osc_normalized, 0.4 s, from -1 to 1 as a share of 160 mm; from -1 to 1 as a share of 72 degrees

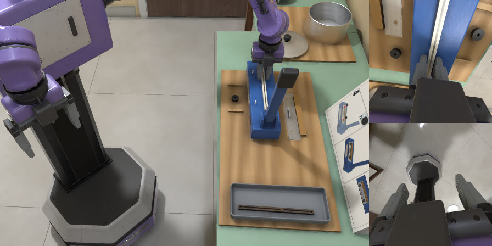R 395 -153 371, 0 0 -100, 0 -100 0, 94. L 404 543 77, 0 0 -100, -72 -70 0, 16. Base. Camera 916 -250 957, -48 41 -78, 67 74 -3

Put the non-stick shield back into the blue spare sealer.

[0.000, 0.000, 0.000, 0.000, 0.000, 0.000, -1.00, -0.001, -0.001, 0.038, 0.000, 0.000, 0.000, 0.54, 0.000, 0.000, 0.000]
